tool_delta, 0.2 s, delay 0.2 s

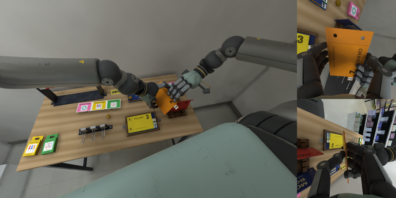R 119 436 316, -70 57 -43, -48 -82 -30, 0, tips 0 -10 145, 23 7 146, 0 6 146, -23 6 146. L 62 463 341, 57 75 34, 63 -67 39, 97, tips 0 59 145, 23 -55 147, 0 -56 146, -23 -56 147. Base. Head -22 55. Camera 655, 0 82 57, 100 0 0

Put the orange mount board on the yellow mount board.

R501496476504502496502t500498500i500502500m500502500r500502501 L500494499501500499483t500490500i500506500m500506501r500504500 B500500500
